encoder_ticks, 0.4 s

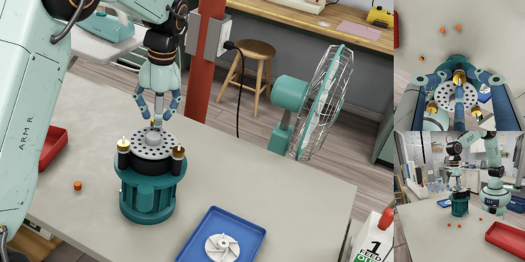R joints 20 20 90 3 61 91, 477 -171 216, 1 -1 -100, -37 -93 0, 34, tips 0 -25 146, 22 12 147, -22 12 147. Torso joints 248. Base. Camera -286 -227 733, 82 -4 -58, 4 -99 13
2272,2278,3074,2085,2737,3082,34,0,-25,146,22,12,147,-22,12,147,248,0,0,2048

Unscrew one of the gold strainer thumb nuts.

2271,2283,3080,2085,2726,3082,34,0,-25,146,22,12,147,-22,12,147,248,0,0,2048
